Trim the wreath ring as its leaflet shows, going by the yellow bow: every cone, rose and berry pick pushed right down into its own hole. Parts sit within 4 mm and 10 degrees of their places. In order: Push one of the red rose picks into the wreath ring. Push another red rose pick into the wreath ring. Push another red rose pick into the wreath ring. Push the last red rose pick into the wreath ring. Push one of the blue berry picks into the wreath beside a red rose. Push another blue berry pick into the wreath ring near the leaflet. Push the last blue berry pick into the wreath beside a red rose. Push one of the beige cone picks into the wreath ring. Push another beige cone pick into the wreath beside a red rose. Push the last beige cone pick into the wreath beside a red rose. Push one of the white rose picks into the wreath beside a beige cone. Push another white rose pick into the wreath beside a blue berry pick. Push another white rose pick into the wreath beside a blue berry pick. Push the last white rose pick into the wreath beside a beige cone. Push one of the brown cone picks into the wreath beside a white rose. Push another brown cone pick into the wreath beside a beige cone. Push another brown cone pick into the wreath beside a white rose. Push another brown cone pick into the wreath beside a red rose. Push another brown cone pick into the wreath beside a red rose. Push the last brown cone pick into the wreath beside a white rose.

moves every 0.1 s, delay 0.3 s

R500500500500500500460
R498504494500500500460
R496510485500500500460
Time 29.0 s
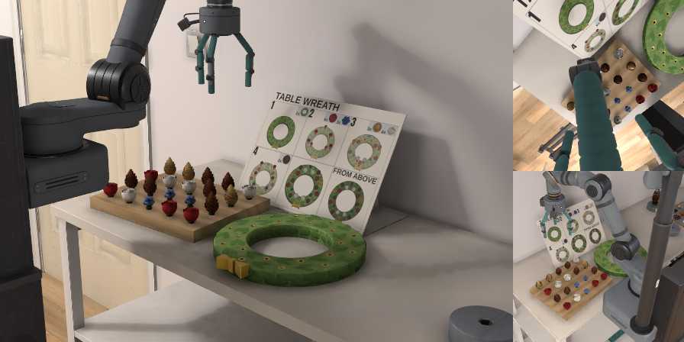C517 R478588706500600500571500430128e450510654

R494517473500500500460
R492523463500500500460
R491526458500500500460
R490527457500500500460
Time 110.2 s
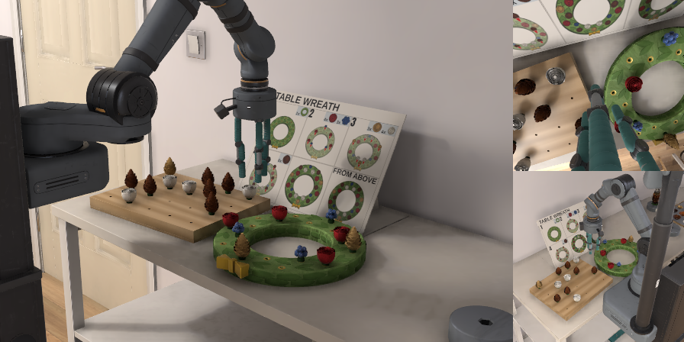C517 R499630664501600500596499473046e469518630

R464500543e482507526
R465500542
R464500542
R464500543
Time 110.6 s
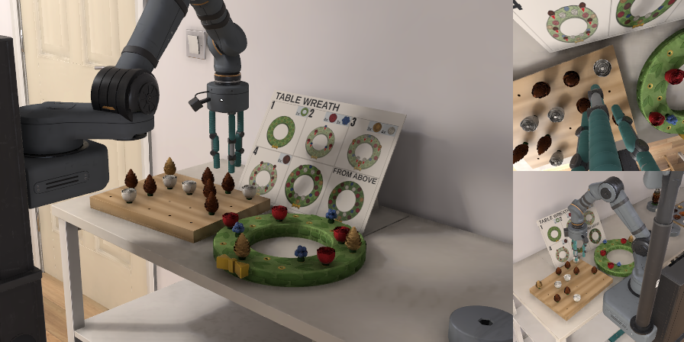C517 R485630680500600500596500473046e461518642

R464500543
R465500542
R465500542
R465502542
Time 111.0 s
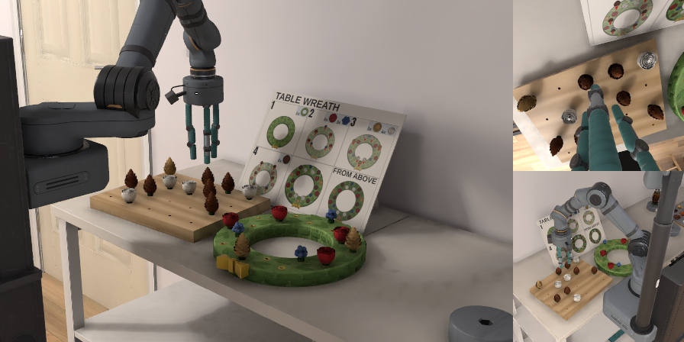C517 R467630701500600500596500473046e453521655

R467506539
R475511529
R484514519
R494510508
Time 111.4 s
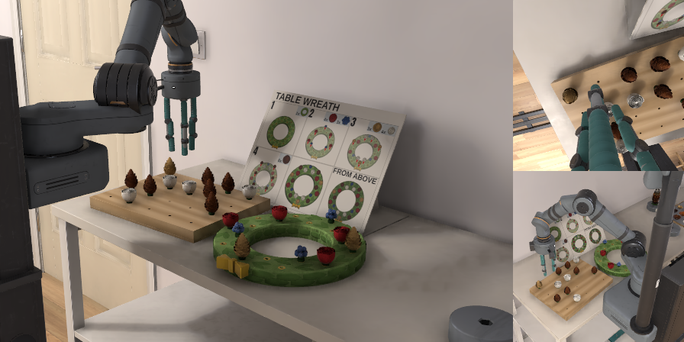C517 R451630719500600500596500473046e444526669

R498503502
hold
hold
R500509501
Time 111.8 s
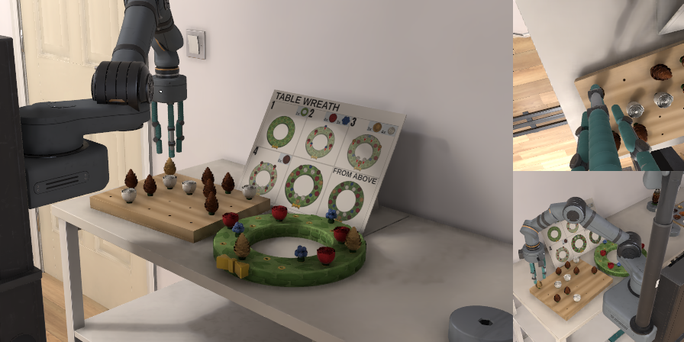C517 R443635728500600499596500473046e439532677

R499517501
R499522500
R500523500
R501520500
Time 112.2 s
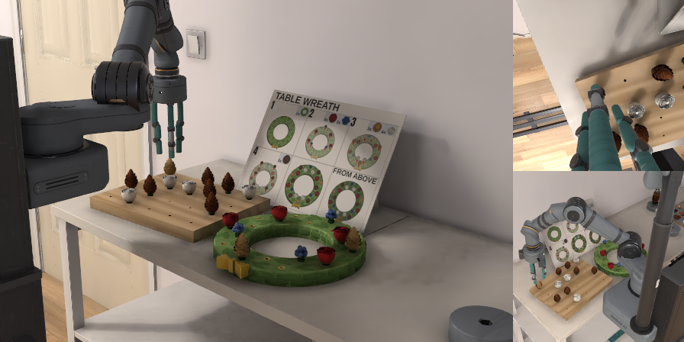C517 R443636728500600500596500473046e439532677

R500516500500500500481
R500510500
hold
R500501500
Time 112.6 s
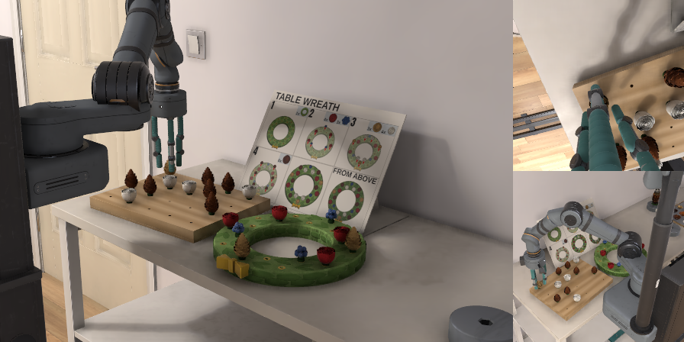C517 R442645728500600500596500473046e439537680

hold
hold
R500490500500500500494
R500478499
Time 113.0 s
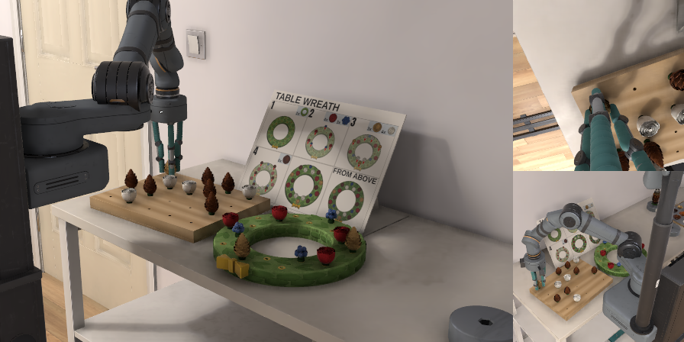C517 R443648728500600500596500473032e439539681

R501465497e501483486
R504458494e502478481
R513459483
R522466472
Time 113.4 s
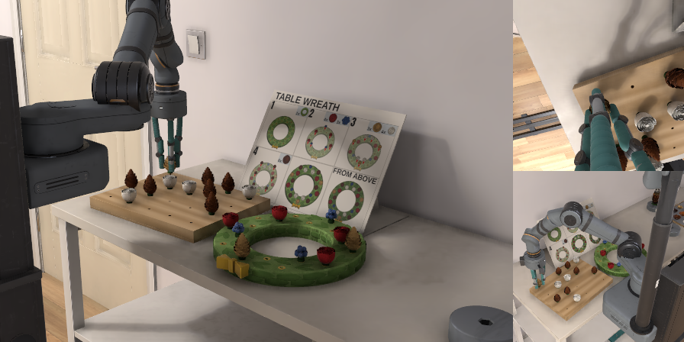C517 R443644728500600500596500473031e439536679

R530480462
R534492456
R534499455
R533500456
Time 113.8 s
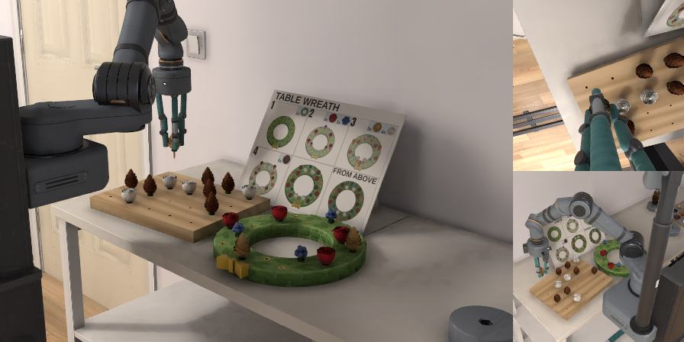C517 R446628723500600501596500473031e442525669

R534500455
R534500455
R534500456
R534500456
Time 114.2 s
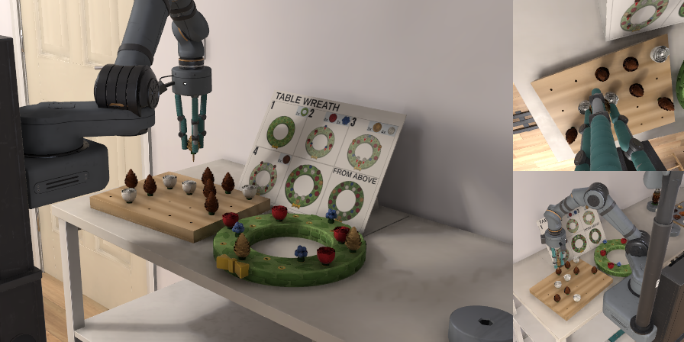C517 R463625702500600501596500473031e450519654

R534500455
R534500455
R534500455
R533501456
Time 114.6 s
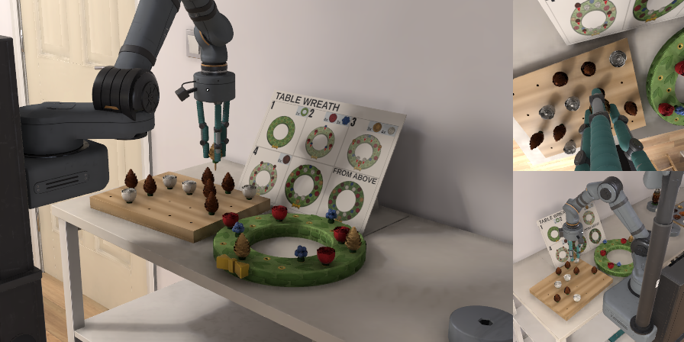C517 R478625683500600500596500473031e458515640

R533505457
R531510460e517507476
R523516471
R512518484
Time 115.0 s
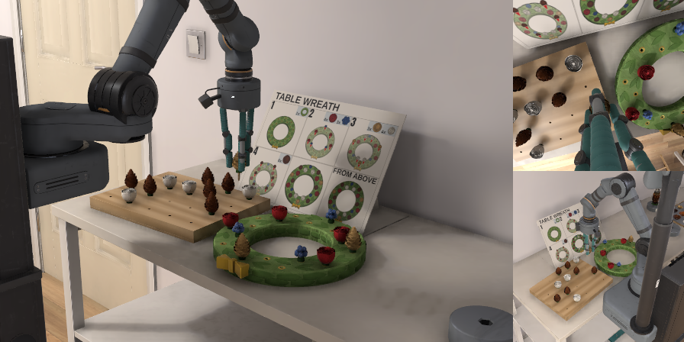C517 R493625663500600501596500474031e465514627

R504513494
hold
R500500500
hold
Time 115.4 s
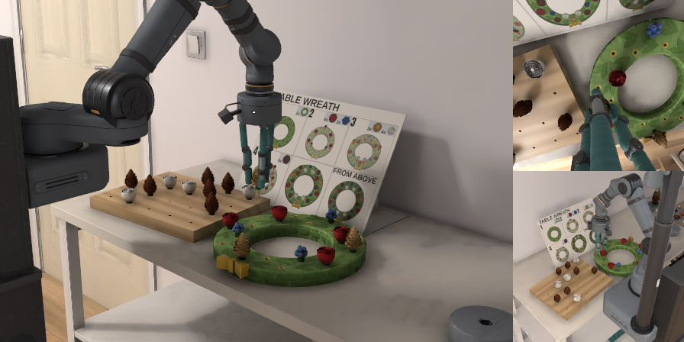C517 R503631651500600500596500473031e472517621

R500501500
R500509499
R499518498
R499523499
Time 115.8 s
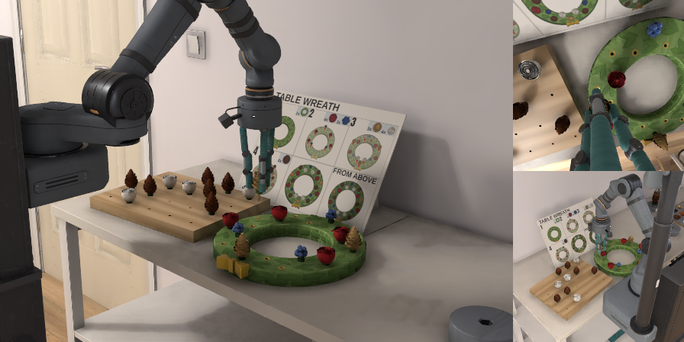C517 R503632650500600500596500473031e473518621

R499523500
R500519500
R500515500
R500513500
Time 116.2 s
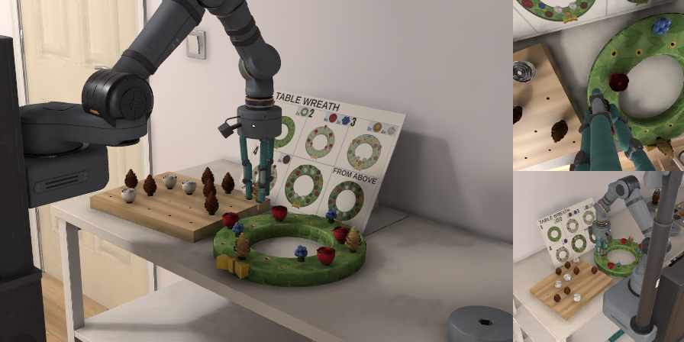C517 R503639650500600500596500473031e475521623

R499512500
R499507500
R500502500
hold
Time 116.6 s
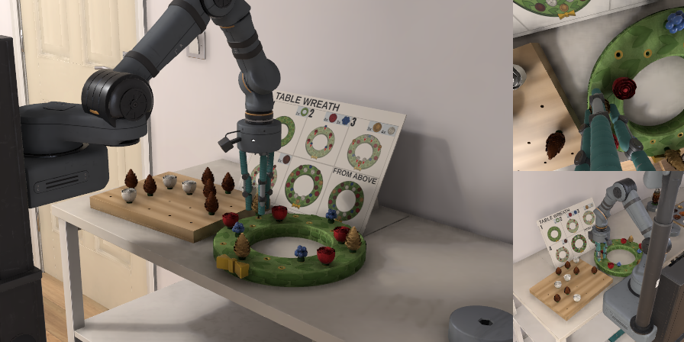C517 R503647650500600500596500473031e478526625

hold
R500501500500500500514
hold
hold
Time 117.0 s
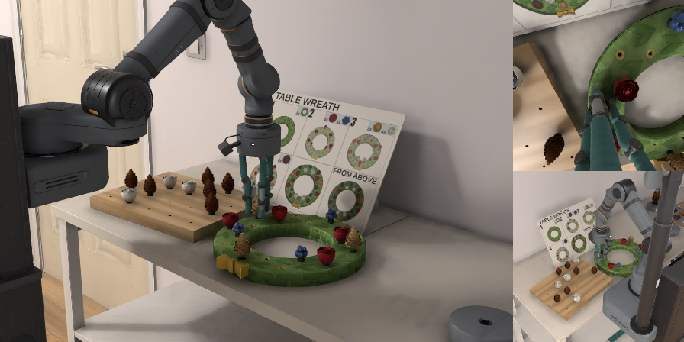C517 R503648650500600500596500473031e478526626

hold
R500499500
hold
hold
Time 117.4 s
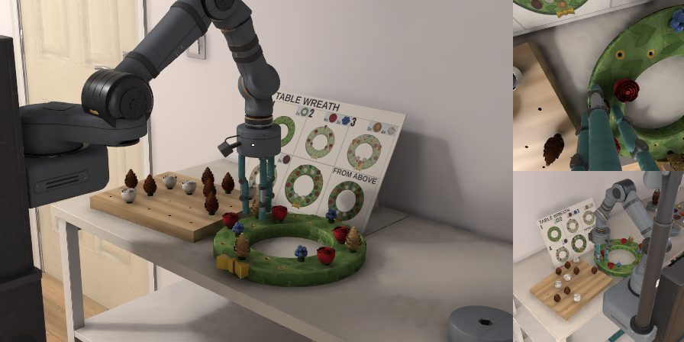C517 R503648650500600500596500473045e478527626

hold
R500490500
R500479501
R499468504
R498463510500501501504
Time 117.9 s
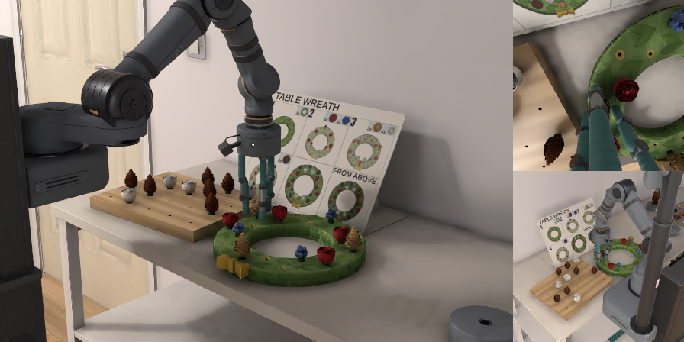C517 R503648650500600500596500473045e478526626

R497469524500504501500
R494480537500507500500
R493491545499511500500
R492498548499514500500
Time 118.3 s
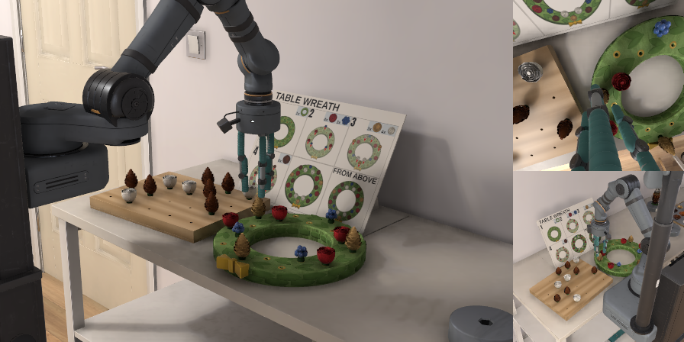C517 R503635652500600501596500473046e473519623

R492504546500515500500
R493507541500515500500
R495510530501513500500
R497512518501509500500
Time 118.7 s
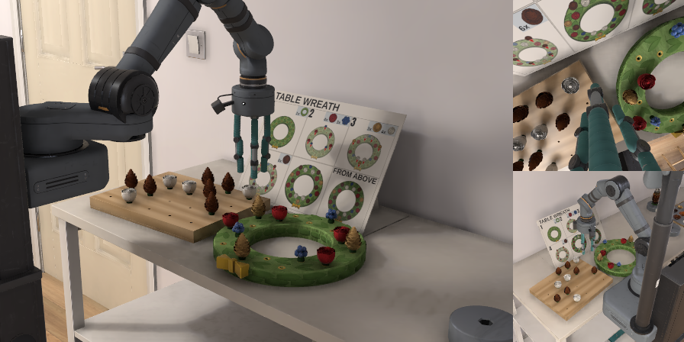C517 R499630672500600500590500456049e470519634

R499509508501505499500
hold
hold
hold
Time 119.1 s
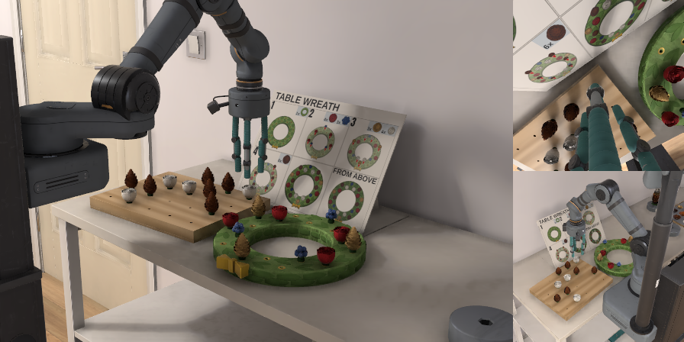C517 R497634683499600500581500442049e471525645

R501508501
R502517501
R501522501
R500523501
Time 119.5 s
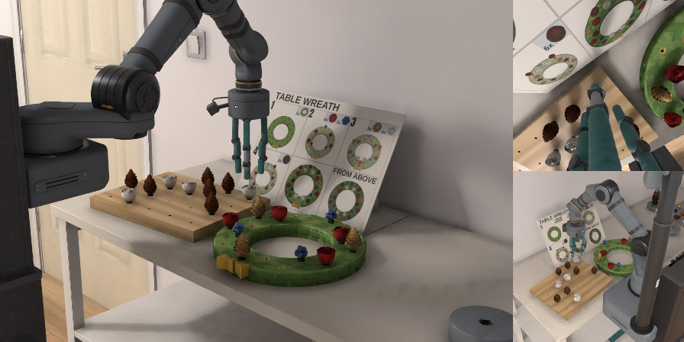C517 R497635684500600500580500440049e470525645

R500520500
R500516500500500500481e503512502
R500510500
hold
